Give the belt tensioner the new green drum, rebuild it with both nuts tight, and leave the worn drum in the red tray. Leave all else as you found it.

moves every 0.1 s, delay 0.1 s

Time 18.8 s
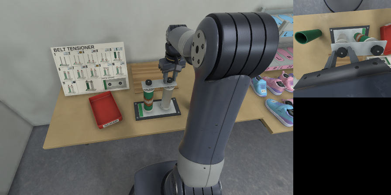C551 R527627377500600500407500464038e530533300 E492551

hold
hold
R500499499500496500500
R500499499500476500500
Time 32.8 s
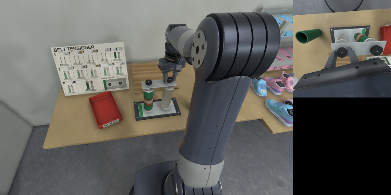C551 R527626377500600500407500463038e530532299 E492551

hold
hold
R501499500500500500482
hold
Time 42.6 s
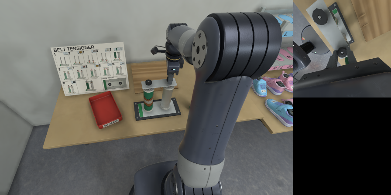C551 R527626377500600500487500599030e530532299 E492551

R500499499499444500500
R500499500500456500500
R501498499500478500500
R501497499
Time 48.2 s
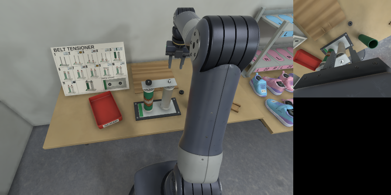C551 R530616390500600500594500467044e530535306 E492551

R456492473501552500500
R454500472501550500500
R457508473500545501500
R466516478500536501500
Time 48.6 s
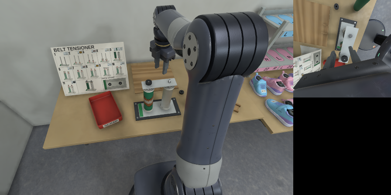C551 R510614379501600500546500411044e525532297 E492551

R476521485500527501500
R487522492500515500500
R496520497500505500500
R500515500
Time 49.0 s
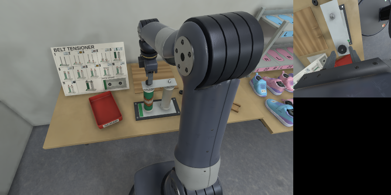C551 R501623373501600500514500401044e522532297 E492551

R501511500
hold
R501501499
hold
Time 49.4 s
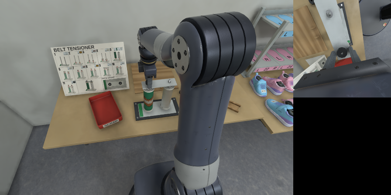C551 R501627373500600500514500401044e522533299 E492551

hold
hold
hold
R501500500500500500476
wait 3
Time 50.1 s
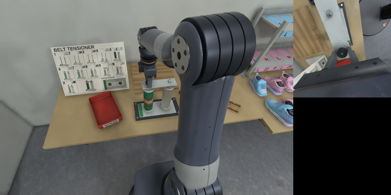C551 R501627373500600500514500401030e522533299 E492551

hold
hold
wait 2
R500499499500477500500
R500499499500454500500
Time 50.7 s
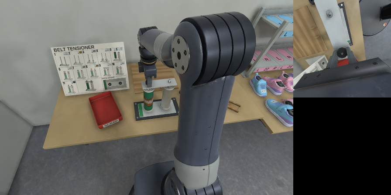C551 R501627373500600500527500404030e522533299 E492551

R500499499500446501500
R500499499499446500500
R501499499499445500500
R501499499499444500500
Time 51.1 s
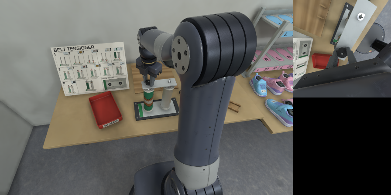C551 R501627374500600501589500454030e522533298 E492551

R501499498499445500500
R501499498499445500500
R501499498498443499500
R501499498498445499500
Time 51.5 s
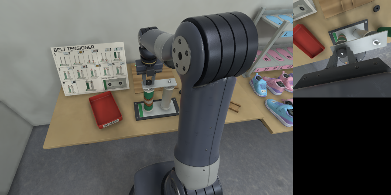C551 R501627373500600501594500535030e522532298 E492551

R501499498499445499500
R501499499499444500500
R501499499499444499500
R502499499499446499500
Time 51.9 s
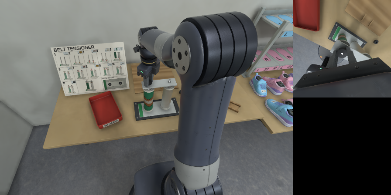C551 R501627373500600501539500592030e522533298 E492551

R502499499499445499500
R502499499499445499500
R502499499499445499500
R502499499499445499500
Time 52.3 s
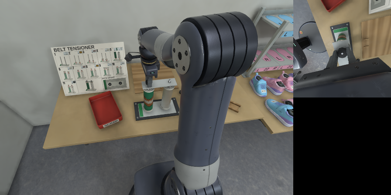C551 R501627373499600501459499591030e522532298 E492551

R502499499499444499500
R501499499499445499500
R501499499499444499500
R501499500499447499500
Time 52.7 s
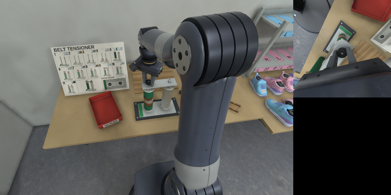C551 R501627373499600501405499531030e523532298 E492551

R501499500499467499500
hold
hold
R501499500500500499500
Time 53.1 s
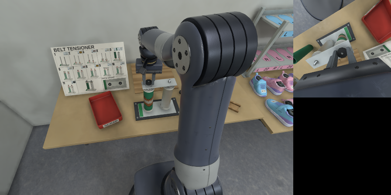C551 R501627373499600500400499502030e522533298 E492551

R501499500500500499510
R501499500500500499508
hold
R501500499
R501500499500504500500
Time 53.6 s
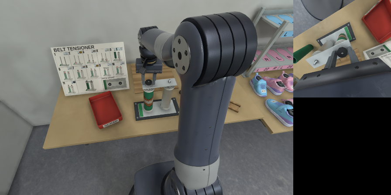C551 R501627374500600500400500502038e522533298 E492551

R501500499500524500500
R501499499500546500500
R500499499501556500500
R500499500501558500500
